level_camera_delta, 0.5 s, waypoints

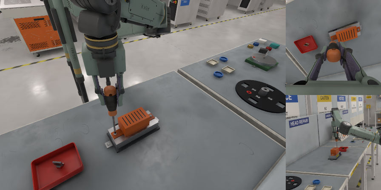R -77 280 294, 0 100 1, 97 0 25, 31. Base. Camera 499, 3 67 74, 100 -4 0

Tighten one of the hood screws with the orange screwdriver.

R501503498499540501469 B500500500
